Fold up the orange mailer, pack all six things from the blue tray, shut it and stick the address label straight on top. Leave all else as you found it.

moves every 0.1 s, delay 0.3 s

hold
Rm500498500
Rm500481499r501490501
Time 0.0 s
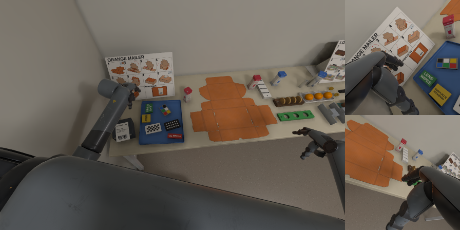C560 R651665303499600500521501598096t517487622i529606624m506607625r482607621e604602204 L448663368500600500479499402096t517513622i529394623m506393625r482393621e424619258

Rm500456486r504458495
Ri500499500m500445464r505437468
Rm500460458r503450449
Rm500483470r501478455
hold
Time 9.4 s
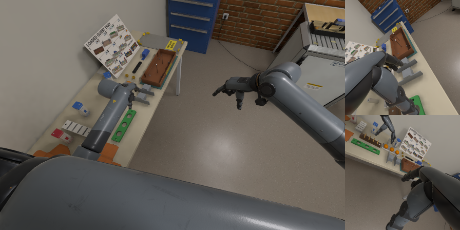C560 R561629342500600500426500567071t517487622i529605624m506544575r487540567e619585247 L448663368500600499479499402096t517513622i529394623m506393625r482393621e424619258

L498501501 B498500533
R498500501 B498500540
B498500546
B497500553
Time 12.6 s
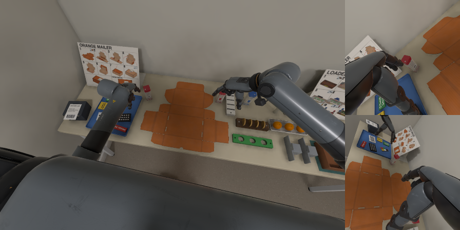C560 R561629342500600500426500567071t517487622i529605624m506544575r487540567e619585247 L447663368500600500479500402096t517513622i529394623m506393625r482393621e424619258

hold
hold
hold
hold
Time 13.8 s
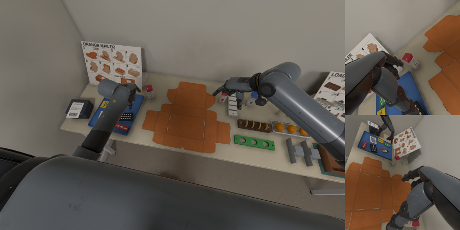C560 R561629342500600500426500567071t517487622i529605624m506544575r487540567e619585247 L448663368500600500479499402075t517513622i529395624m506448599r487446606e424619258

Lm500500495r500500494
L501499500m500500496r500499496
L507494503501502499500r500499497
L521481510503506498500e492495513
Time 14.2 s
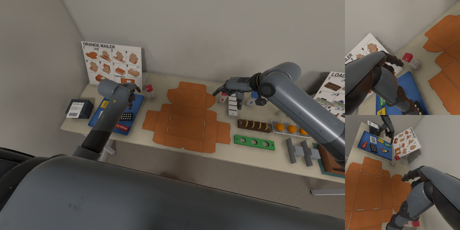C560 R561629342500600500426500567071t517487622i529605624m506544575r487540567e619585247 L448663368500600500479499402071t517513622i529395624m506456578r487461570e424619258

L540464515505512497500e484489525
L558451514506518497500e479483535
L568445506505522497500e475476543
L568448493502524499500e473469545
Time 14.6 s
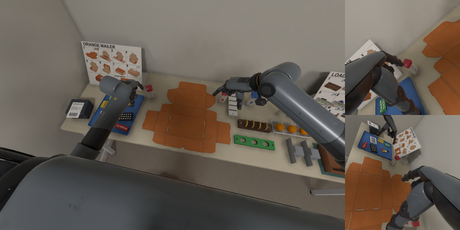C560 R561629342500600500426500567071t517487622i529605624m506544575r487540567e619585247 L457655372502600504470504405071t517513622i529395624m506456575r487460567e421617263

L560458480499524501500e474463543
L546470471497521503500e477462537
L530482470496517504500e481465528
L517490476495512503500e486472520
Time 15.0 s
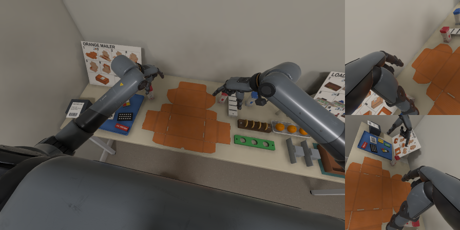C560 R561629342500600500426500567071t517487622i529605624m506544575r487540567e619585247 L484634370505600506441508420071t517513622i529395624m506456575r487460567e410604281

L507496485496506502500e492483511
L502499494
hold
L500500500500501500500
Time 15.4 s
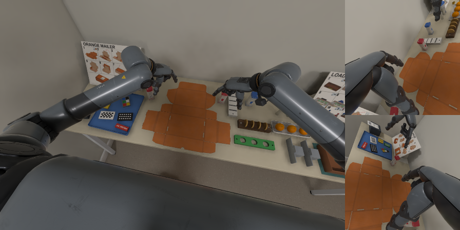C560 R561629342500600500426500567071t517487622i529605624m506544575r487540567e619585247 L493629360500600500427500431071t517513622i529395624m506456575r487460567e404593291

hold
hold
R500503500e500503500 L500503499e499503500
R500508500e500508500 L500508500e499508500
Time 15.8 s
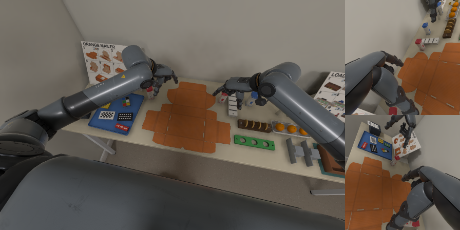C560 R561629342500600500426500567071t517487622i529605624m506544575r487540567e619585247 L493628360500600500427500432071t517513622i529395624m506456575r487460567e404592291

R500514500e500514500 L500514500e500514500
R500519500e500519500 L500519500e500519499
R500525500e499523499 L500525500e500522499
R500526500e499523499 L500526500e500523499
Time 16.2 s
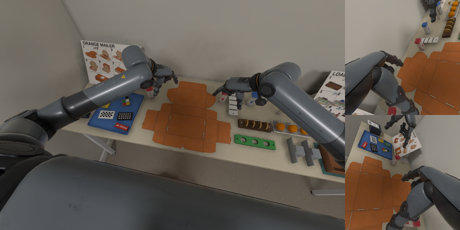C560 R561629342500600500426500567071t517487622i529605624m506544575r487540567e619585247 L493629360500600500427500432071t517513622i529395624m506456575r487460567e404592291

R500524500e500522500 L500524500e500522499
R500522500e500521500 L500522500e500522499
R500519500e500520500 L500519500e500521500
R500519499e500520500 L500519500e500520500
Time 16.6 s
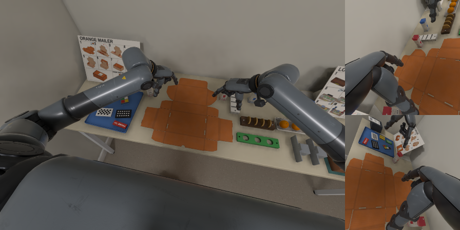C560 R561630342500600500426500567071t517487622i529605624m506544575r487540567e619585247 L493630360500600500427500432071t517513622i529395624m506456575r487460567e404593290

R500519499e500520500 L500519500e499520500
R500521500e500521500 L500520500e499520500
R500521500e500521500 L500520500e500521500
R499521500e500521500 L500521500e500521500
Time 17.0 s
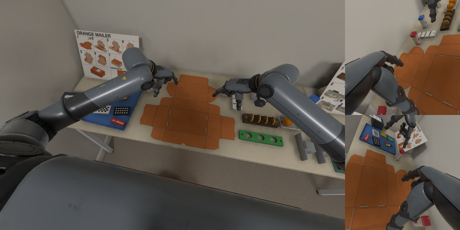C560 R561630342500600500426500567071t517487622i529605624m506544575r487540567e619585247 L493630360500600500427500432071t517513622i529395624m506456575r487460567e404593290

R500520500e500521500 L500521500e500521500
R500521500e500521500 L500521500e500521500
R500520500e500520500 L500520500e500521500
R500520500e500520500 L500520500e500520500
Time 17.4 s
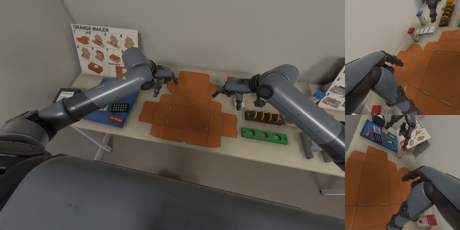C560 R561630342500600500426500567071t517487622i529605624m506544575r487540567e619585247 L493630360500600500427500432071t517513622i529395624m506456575r487460567e404593290

R500519500e500520500 L500519500e499520500
R500519500e500521500 L500519500e499520500
R500516500e501519500 L500516500e499519501
R500511500e501515501 L500511500e499515501
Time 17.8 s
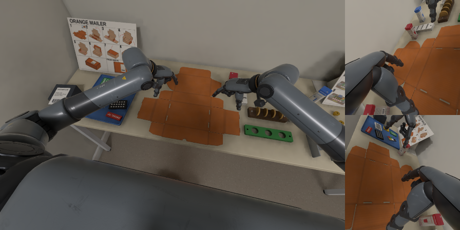C560 R561630342500600500426500567071t517487622i529605624m506544575r487540567e619585247 L493630360500600500427500432071t517513622i529395624m506456575r487460567e404593290

hold
hold
R500500499
hold
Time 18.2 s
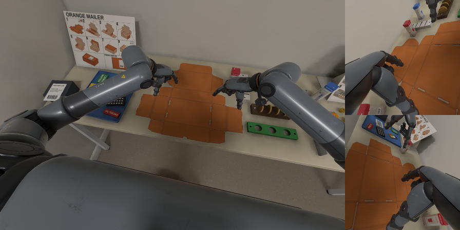C560 R561628342500600500426500567071t517487622i529605624m506544575r487540567e619585247 L493628360500600500427500432071t517513622i529395624m506456575r487460567e404592291

hold
R488516505503497498500 L495517515501504499500t500498501i499506502
R476531509506494496500 L491533530503509498500t500493502i499513502
R470538512507492496500 L489540538504511497500t500489502i499515499
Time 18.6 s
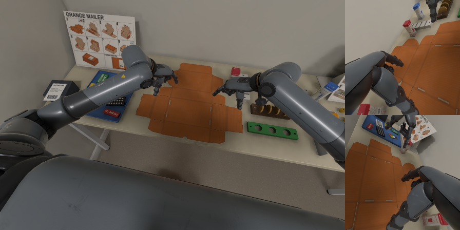C560 R561628342500600500426500567071t517487622i529605624m506544575r487540567e619585247 L493628360500600500427500432071t517513622i529395624m506456575r487460567e404592291

R470537513507492496500 L488539539505511497500t500490501i499511497
R471536512507492495500 L489539538505510497500t500489498i499509490
R472536510508492495500 L489539537505510498500t500490493i499511485
R473536510508492496500 L490539537505511498500t500489488i500507490
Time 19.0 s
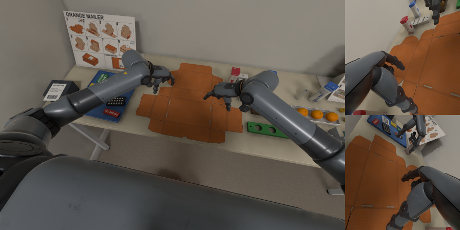C560 R550643346505599509419499559071t517487622i529605624m506544575r487540567e612592252 L489643374503600504418505444052t517502624i527412623m506456575r487460567e407592294

R475536509507493496500 L490536536505510498500t500489486i500503494
R483533506505495497500 L494522523504506498500t500495498i500501500m500500499r500500499
R492528502 Lt500494502i499508497m500500497r500500498
R498519499 L499499500t500499497i500501499m500500499r500499500
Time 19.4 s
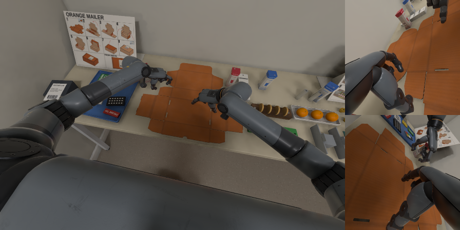C560 R539658351510598520413499549071t517487622i529605624m506544575r487540567e603600257 L485660390508599510410511457032t517488612i527422610m506456575r487460567e417593302

R500511499 Lt501495495i500504498r500500499
R500506500 Lt500501496i500496501m500500502r500500501
Lt499502498
Lt499502499
